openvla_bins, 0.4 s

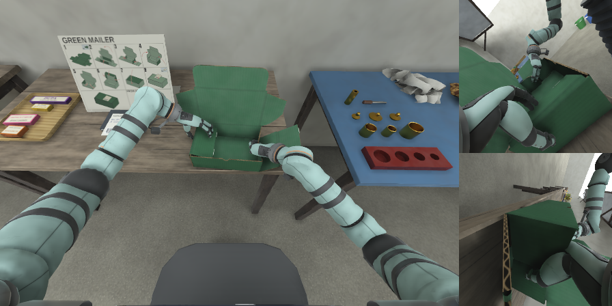R 107 -33 645, 7 -35 93, -100 -8 5, 0, tips 12 33 104, 17 42 105, 3 42 105. L -108 -66 635, 21 54 81, -98 12 18, 57, tips 13 -5 104, 18 -74 105, 3 -74 105. Base. Head 0 48. Camera 1340, 0 -56 -83

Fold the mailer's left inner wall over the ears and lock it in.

128 128 128 128 128 128 0 128 128 128 128 128 128 128 128 128 127 129 130 128 124 132 161 128 123 128 128 133 128 129 128 128 128 128 128 128 128
